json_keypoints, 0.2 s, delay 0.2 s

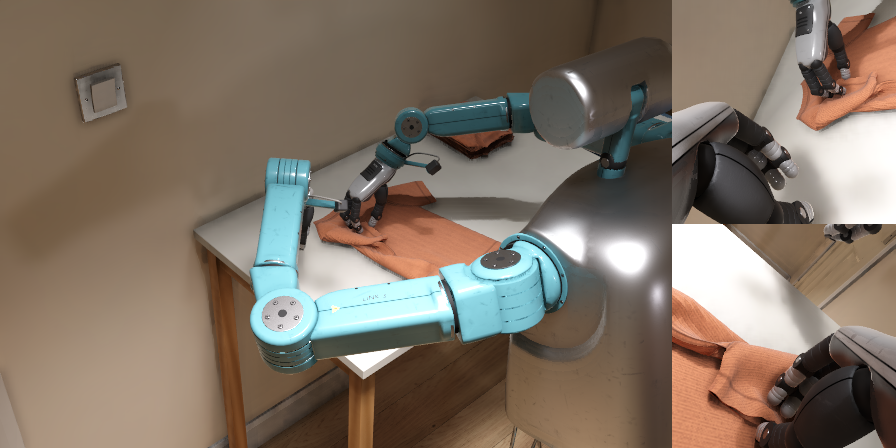R 614 30 18, 1 4 -100, 19 98 4, 16, tips 15 31 124, 21 62 125, 4 62 126. L 562 234 122, 0 0 -100, -75 66 0, 23, tips 15 -28 124, 21 -66 125, 4 -66 125. Base. Camera -419 1008 1097, 60 -52 -60, -66 -75 0
{"right": {"points": [613.2, 26.1, 137.9, 610.6, 12.5, 17.3, 617.4, 48.3, 18.6], "thumb": [15.3, 30.5, 124.4], "index": [21.3, 62.3, 125.4], "middle": [4.1, 61.6, 125.6]}, "left": {"points": [561.7, 234.2, 242.3, 546.1, 248.4, 122.2, 578.3, 220.4, 122.3], "thumb": [15.0, -28.2, 124.2], "index": [20.9, -65.8, 125.0], "middle": [3.7, -65.8, 125.0]}, "base": [0.0, 0.0, 0.000]}

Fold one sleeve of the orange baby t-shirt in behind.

{"right": {"points": [614.0, 31.6, 137.3, 612.8, 24.8, 17.0, 617.0, 46.8, 17.8], "thumb": [15.4, 36.9, 124.4], "index": [21.3, 54.3, 125.5], "middle": [4.1, 52.2, 125.7]}, "left": {"points": [561.8, 234.1, 242.0, 546.1, 248.3, 122.0, 578.5, 220.2, 122.1], "thumb": [15.0, -28.3, 124.2], "index": [20.9, -66.5, 125.0], "middle": [4.3, -66.1, 124.9]}, "base": [-0.1, -0.1, 0.000]}
